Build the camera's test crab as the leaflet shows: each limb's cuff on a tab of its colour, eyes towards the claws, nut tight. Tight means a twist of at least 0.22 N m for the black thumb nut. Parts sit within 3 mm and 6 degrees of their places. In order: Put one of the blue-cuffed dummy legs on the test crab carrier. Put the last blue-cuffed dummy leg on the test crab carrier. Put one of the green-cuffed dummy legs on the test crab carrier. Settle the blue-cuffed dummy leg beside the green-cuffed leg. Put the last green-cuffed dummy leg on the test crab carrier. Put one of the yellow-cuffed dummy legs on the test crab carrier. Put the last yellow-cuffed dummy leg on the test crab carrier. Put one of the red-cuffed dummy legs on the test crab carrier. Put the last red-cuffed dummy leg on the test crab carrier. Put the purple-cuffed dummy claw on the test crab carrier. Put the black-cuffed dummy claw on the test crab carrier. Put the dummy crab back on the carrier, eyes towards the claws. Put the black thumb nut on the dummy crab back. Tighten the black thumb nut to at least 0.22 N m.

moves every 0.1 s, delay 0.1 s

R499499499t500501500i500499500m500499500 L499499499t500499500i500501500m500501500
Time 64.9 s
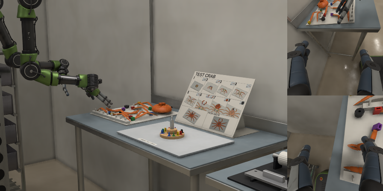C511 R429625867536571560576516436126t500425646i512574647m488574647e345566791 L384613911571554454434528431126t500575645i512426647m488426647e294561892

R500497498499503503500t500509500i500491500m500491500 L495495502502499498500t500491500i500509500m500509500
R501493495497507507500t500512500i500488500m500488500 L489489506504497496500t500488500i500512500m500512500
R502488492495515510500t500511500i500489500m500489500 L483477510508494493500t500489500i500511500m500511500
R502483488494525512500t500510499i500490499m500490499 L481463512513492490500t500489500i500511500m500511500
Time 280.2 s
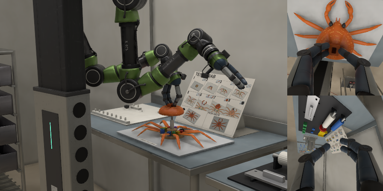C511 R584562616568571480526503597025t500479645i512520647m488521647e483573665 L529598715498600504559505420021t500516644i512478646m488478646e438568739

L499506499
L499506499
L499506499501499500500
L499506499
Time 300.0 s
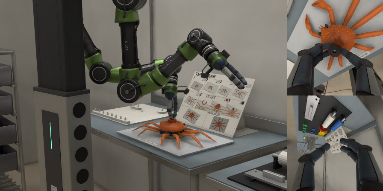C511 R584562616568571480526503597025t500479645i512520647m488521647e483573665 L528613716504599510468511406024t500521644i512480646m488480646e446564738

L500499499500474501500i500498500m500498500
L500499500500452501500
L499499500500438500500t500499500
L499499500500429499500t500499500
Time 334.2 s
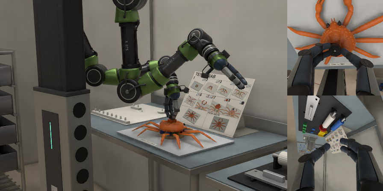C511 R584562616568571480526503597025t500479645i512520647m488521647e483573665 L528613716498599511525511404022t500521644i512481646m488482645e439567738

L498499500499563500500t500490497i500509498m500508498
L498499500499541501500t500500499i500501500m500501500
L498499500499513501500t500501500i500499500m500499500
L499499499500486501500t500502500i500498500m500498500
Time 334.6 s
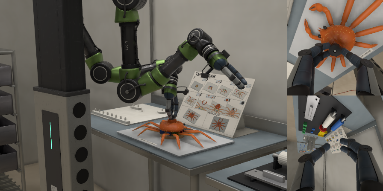C511 R584562616568571480526503597025t500479645i512520647m488521647e483573665 L528613716505599510461511408025t500523644i512480646m488482646e446564738

L499499499500463500500
L499499500500444500500
L499499500499433499500
L500499500499428499500
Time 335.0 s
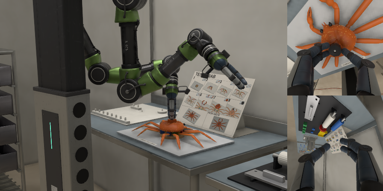C511 R584562616568571480526503597025t500479645i512520647m488521647e483573665 L528613716499599511503511401029t500525644i512478646m488479646e443565738

L500499500499426499500i500500499
L500499500500426499500
L500499500499438499500t500499501i500503500m500502500
L499499500499460498500t500488497i500510497m500510497
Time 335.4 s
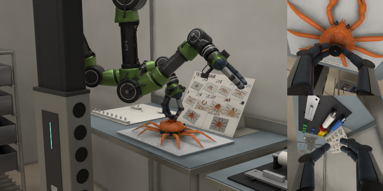C511 R584562616568571480526503597025t500479645i512520647m488521647e483573665 L528613716491599507576511436029t500525644i512478646m488479646e436568738

L499499499500488499500t500476491i500520494m500519493
L498499499500515499500t500470485i500524490m500526489
L498499499501537500500t500477490i500518493m500520492
L498499499500555500500t500481493i500515495m500517494
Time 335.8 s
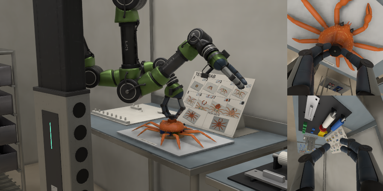C511 R584562616568571480526503597025t500479645i512520647m488521647e483573665 L528613716492600505584510446022t500521643i512483645m488481646e434569738

L497499499500567500500t500483494i500514496m500515495
L497499499500573500500t500485495i500512496m500514495
L497499499499575500500t500483494i500513495m500515495
L497499499499575500500i500514495m500516495
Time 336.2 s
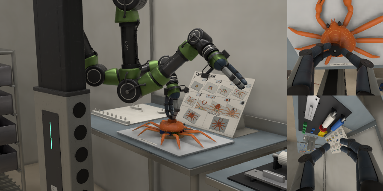C511 R584562616568571480526503597025t500479645i512520647m488521647e483573665 L528613716498599511525511404023t500522644i512482646m488481646e439567738

L497499500499562501500t500491498i500507498m500508498
L497499499499540501500t500501500i500501500m500501500
L498499499500512501500t500502500i500499500m500499500
L498499499500486500500t500503500i500498500m500498500
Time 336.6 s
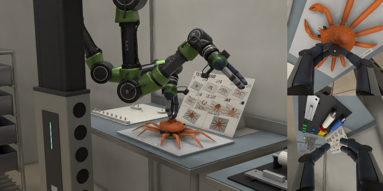C511 R584562616568571480526503597025t500479645i512520647m488521647e483573665 L528613716504599509461510408025t500523644i512481646m488480647e446564738

L499499500500463500500
L499500500500444500500t500501500m500499499
L499500500500432500500t500498500m500500499
L499499500499426499500
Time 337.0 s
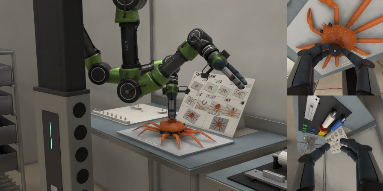C511 R584562616568571480526503597025t500479645i512520647m488521647e483573665 L528613716499599511501511401029t500525644i512479646m488478646e444565738

L500498500499425498500
L501499501500425498500t500497499
L501499500500438498500t500496500i500504499m500503500
L501499500500459498500t500483495i500514496m500513497
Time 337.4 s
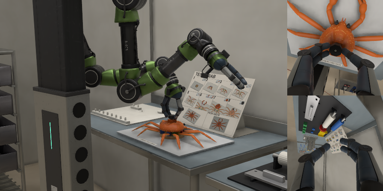C511 R584562616568571480526503597025t500479645i512520647m488521647e483573665 L528613716491599507576511436029t500525644i512479646m488478646e436568738

Lt500473488i500522491m500521492
L499499500500493499500t500480492i500518494m500514495
Lt500482493
Lt500481493i500519493
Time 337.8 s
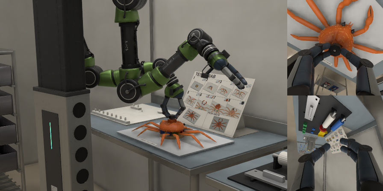C511 R584562616568571480526503597025t500479645i512520647m488521647e483573665 L528613716491599504590510458023t500521644i512480646m488482645e434569737

Lm500514495
Lt500479492i500520493m500515495
L499499501500502500500t500481492i500519493m500513495
L499499501500514500500t500482493i500518494m500513496
L498499501500530500500i500517494m500512496
L498499501500548500500t500483494
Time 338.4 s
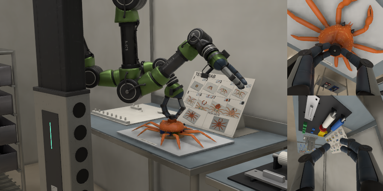C511 R584562616568571480526503597025t500479645i512520647m488521647e483573665 L528613716491599505588510455023t500522644i512481646m488482645e434569738

L498500501500562500500m500511496
L498500500499571500500t500484494i500516494
L498499500499574500500i500515495m500510497
L498499500499575500500t500484495
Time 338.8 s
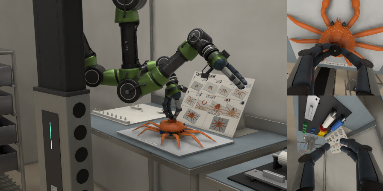C511 R584562616568571480526503597025t500479645i512520647m488521647e483573665 L528613716495599510545511412023t500522644i512481646m488483645e438567738

L498499500499572500500t500488497i500511497m500507498
L498499500499553501500t500496499i500504499m500502499
L499499500499528501500t500501500i500499500m500499500
L499499499499499501500t500502500i500498500m500497500
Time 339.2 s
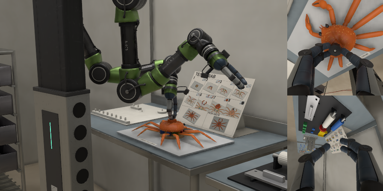C511 R584562616568571480526503597025t500479645i512520647m488521647e483573665 L528613716504599510469511406024t500523644i512480647m488483645e446564738

L498499500500497500500t500502500m500497500
hold
hold
L498500500i500499500
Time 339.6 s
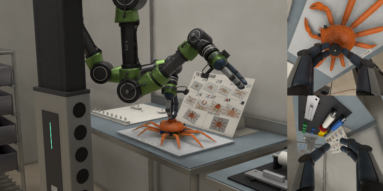C511 R584562616568571480526503597025t500479645i512520647m488521647e483573665 L528613716504599510466510407029t500525645i512478647m488480646e446564738

Lt500499500
Lm500499500
L499500499i500497500m500497500
L499500498500496500500t500501500m500496500
L499500498500483500500
L499500499500468500500m500498501
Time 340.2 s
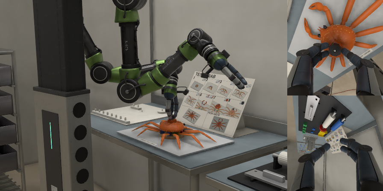C511 R584562616568571480526503597025t500479645i512520647m488521647e483573665 L528613716504599510466511407031t500524645i512475647m488477646e446564738

L499500500500451500500t500501501m500498501
L500499500500439500500t500501501
L499500500499432500500t500501501
L500499500499430499500t500501500
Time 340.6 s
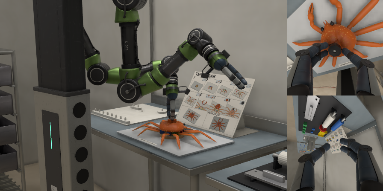C511 R584562616568571480526503597025t500479645i512520647m488521647e483573665 L528614716498599511513511401034t500526645i512474647m488475646e441566738

L499499500500430499500
L500499500500436498500
L500499499500455498500
L499499499500476498500t500495500i500505500m500505500
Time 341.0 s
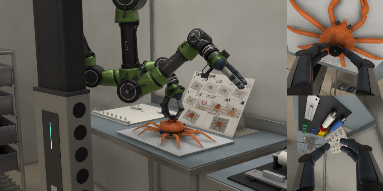C511 R584562616568571480526503597025t500479645i512520647m488521647e483573665 L528613716491599506579511440035t500527645i512474647m488475647e435568738

L499499499500491499500
Li500505500m500505500
Lt500495500i500501500m500505500
Lt500498499i500503499m500501499
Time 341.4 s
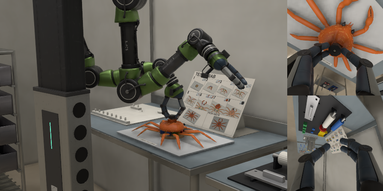C511 R584562616568571480526503597025t500479645i512520647m488521647e483573665 L528613715491600504590510459028t500523645i512478647m488479647e433569737

Lt500485494i500513495m500511496
Lt500476489i500521492m500518493
hold
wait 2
L498498501500505500500
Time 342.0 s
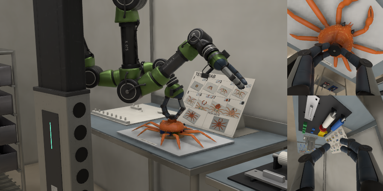C511 R584562616568571480526503597025t500479645i512520647m488521647e483573665 L528614715491600504590510458023t500520644i512479646m488482646e433569737

L497498501500510500500
L497498501500515500500t500477490i500520493m500517494
L497498501500519500500t500473487i500523491m500519492
L498498501500522500500t500470485i500525490m500522491
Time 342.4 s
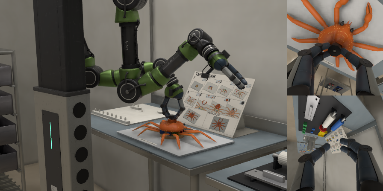C511 R584562616568571480526503597025t500479645i512520647m488521647e483573665 L528614715491599505585510449022t500521644i512480646m488482646e434569738

L498498500500523500500t500469484i500526489m500523490
L498498500500520500500
L498498501500515500500
L498498501500511500500
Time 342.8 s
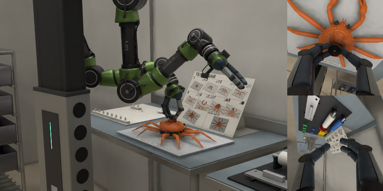C511 R584562616568571480526503597025t500479645i512520647m488521647e483573665 L528614715493599507571510430022t500520644i512480646m488483646e435568738

L498498501500509500500
L498499500500498500500
hold
hold
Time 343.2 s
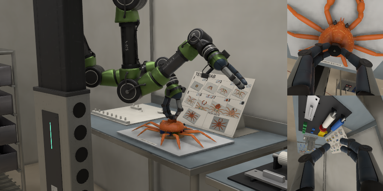C511 R584562616568571480526503597025t500479645i512520647m488521647e483573665 L528614715493599507568510428022t500520644i512480646m488482646e435568738

L498499500
L498499500500501500500
Lt500479491i500517494m500515494
Lt500495498i500504499m500504499
Lt500501500i500499500m500499500
Lt500502500i500498500m500498500
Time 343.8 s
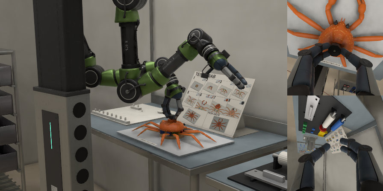C511 R584562616568571480526503597025t500479645i512520647m488521647e483573665 L528614715493599507569510429024t500521644i512479646m488482646e435568738

Lt500503500i500497500m500497500
Lt500503500i500496500m500496500
Lt500503500m500496500
Lt500501500m500496500
Lt500501500i500498500m500496500
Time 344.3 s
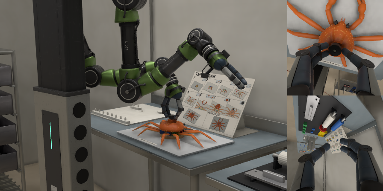C511 R584562616568571480526503597025t500479645i512520647m488521647e483573665 L528614715493599507569510429032t500525644i512475646m488478646e435568738

Lt500501501
Lt500502501m500498501
hold
hold
L498489500
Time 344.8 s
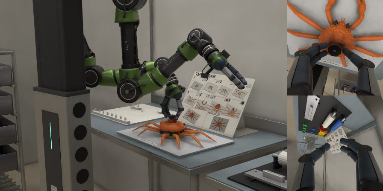C511 R584562616568571480526503597025t500479645i512520647m488521647e483573665 L528614715493599507569510428037t500528645i512473647m488473647e435568738

L497478501500500498500
L491464502497500491500
L483457504495500483500t500504500i500496500m500496500
L472455506492501473500t500511500i500489500m500489500
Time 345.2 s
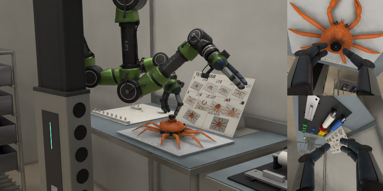C511 R585562616568571480526503597025t500479645i512520647m488521647e483573665 L527606716498600506570505428037t500528645i512473647m488473647e434569738

L463458508490501466500t500511500
L454469510488502462500
L449479511488501462500
L451489512490501468500
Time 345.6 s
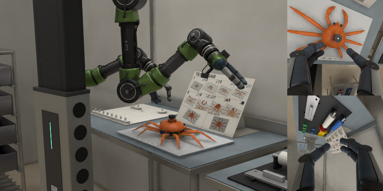C511 R584562616568571480526503597025t500479645i512520647m488521647e483573665 L516593718535593494564472428058t500539645i512463647m488463647e409573743

L457494511493500475500
L467498509495499482500
L476500506497499488500
L485501504
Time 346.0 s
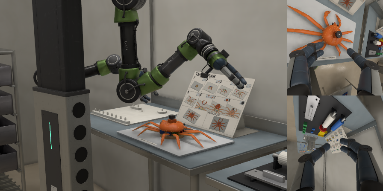C511 R584562616568570480526503597025t500479645i512520647m488521647e483573665 L503591721560579487552449432059t500539645i512462647m488463647e377569745

L492501502499500497500
hold
L499500500
hold
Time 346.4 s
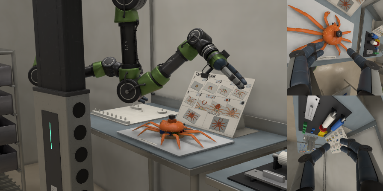C511 R584562616568570480526503597025t500479645i512520647m488521647e483573665 L501591721563576486550446432059t500539645i512462647m488463647e371566744

hold
hold
hold
L500500500
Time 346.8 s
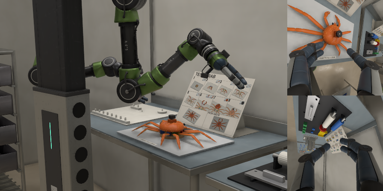C511 R584562616568570480526503597025t500479645i512520647m488521647e483573665 L501591721563576486550446432059t500539645i512462647m488463647e371566744

hold
hold
hold
hold
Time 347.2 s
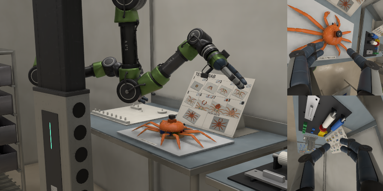C511 R584562616568570480526503597025t500479645i512520647m488521647e483573665 L501591721563576486550446432059t500539645i512462647m488463647e371566744

done
